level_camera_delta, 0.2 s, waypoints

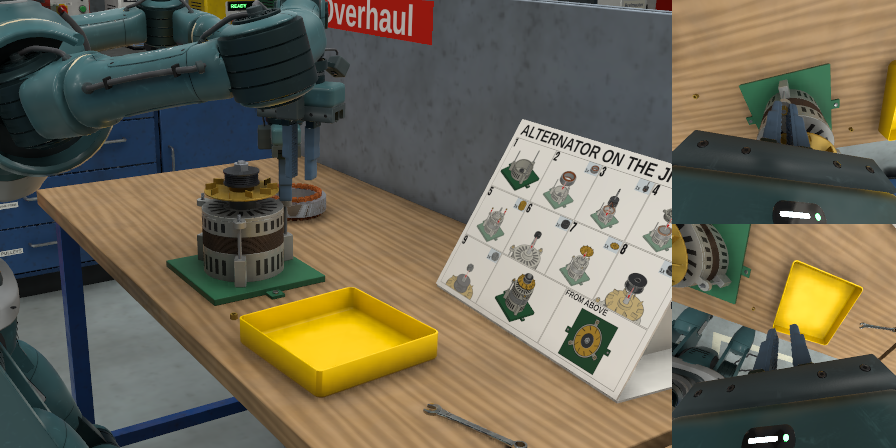R -46 309 1185, 0 100 0, 92 0 -38, 18. L -82 415 1437, -1 100 0, 9 0 -100, 9. Base. Camera 547, 0 31 95, 100 -1 0

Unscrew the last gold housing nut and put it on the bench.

L500500500500450500491 B500500500
